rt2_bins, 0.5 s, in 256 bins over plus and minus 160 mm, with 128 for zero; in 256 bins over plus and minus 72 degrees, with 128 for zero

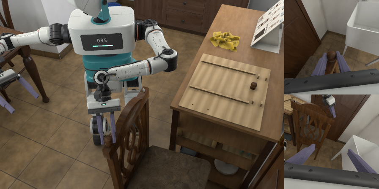R 436 -347 1035, 52 67 -53, 85 -45 27, 128. L 635 41 999, 69 6 -73, 9 -100 0, 36. Base. Camera 1215 184 1880, -69 0 -73, 3 100 -3

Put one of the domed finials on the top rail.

0 128 128 128 128 128 128 0 128 128 123 128 128 128 255 128 128 128
